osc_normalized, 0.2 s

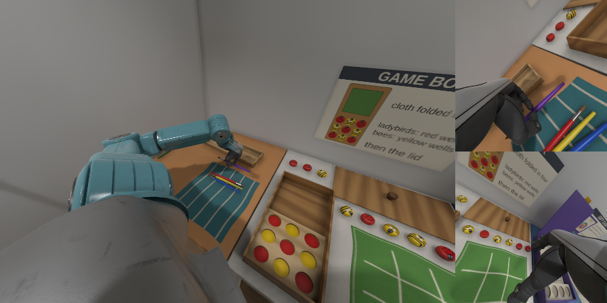R 571 -101 207, 0 0 -100, 100 0 0, 96, tips 15 -12 123, 21 106 124, 4 106 125. L 401 478 51, -16 -5 -99, -90 -40 16, 0, tips 18 -34 107, 19 -55 108, 7 -44 66. Base. Head 60 38. Camera 140 74 504, 39 68 -62, 86 -50 0

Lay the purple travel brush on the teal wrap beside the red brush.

[0.000, 0.000, 0.000, 0.000, 0.000, 0.000, -1.00, 0.000, 0.000, 0.000, 0.000, 0.000, 0.000, 0.000, 0.000, 0.000, -0.124, -0.070, -0.115, -0.019, -0.008, 0.041, 0.99, 0.000, 0.000, 0.000, 0.000, 0.000, 0.000, 0.000, 0.000, 0.000, 0.000, 0.000, 0.000, 0.000, 0.000]
